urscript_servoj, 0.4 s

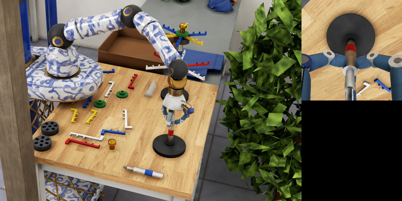R joints -10 62 -53 70 48 70 112, 614 -171 123, 0 0 -100, -91 -42 0, 17, tips 0 -18 132, 11 8 131, -16 7 133. Torso joints 586. Base. Camera 830 -1543 1132, -18 82 -55, 96 27 7
servoj([-0.1673, 1.0835, -0.9165, 1.2276, 0.8444, 1.2149, 1.9527])
rq_move(225)
set_thumb([0.000, -0.018, 0.132])
set_index([0.011, 0.008, 0.131])
set_middle([-0.016, 0.007, 0.133])
set_torso([0.586])
set_base([0.000, 0.000, 0.0000])

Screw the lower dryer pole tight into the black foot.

servoj([-0.1625, 1.0750, -0.9068, 1.2279, 0.8270, 1.2130, 1.8841])
rq_move(223)
set_thumb([0.000, -0.019, 0.132])
set_index([0.012, 0.009, 0.132])
set_middle([-0.017, 0.008, 0.133])
